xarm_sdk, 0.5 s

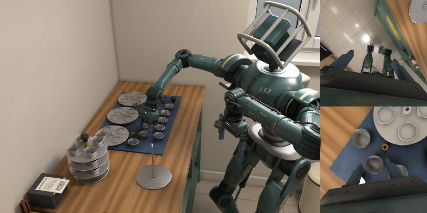R 479 -372 49, 36 6 -93, 19 -98 1, 64. L 329 126 235, 0 0 -100, 0 -100 0, 110. Base. Camera 1014 917 1021, -38 -77 -51, -89 46 -4
right.set_servo_cartesian([479.3, -371.5, 49.4, 179.6, -21.2, 11.4])
right.set_gripper_position(494)
left.set_servo_cartesian([329.0, 126.4, 234.7, 179.9, 0.0, 0.0])
left.set_gripper_position(850)
base.move(0.0, 0.0, 0.0)

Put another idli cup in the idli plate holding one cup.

right.set_servo_cartesian([479.5, -371.7, 35.4, 179.6, -21.1, 12.1])
left.set_servo_cartesian([329.1, 126.4, 234.6, 180.0, 0.0, 0.0])
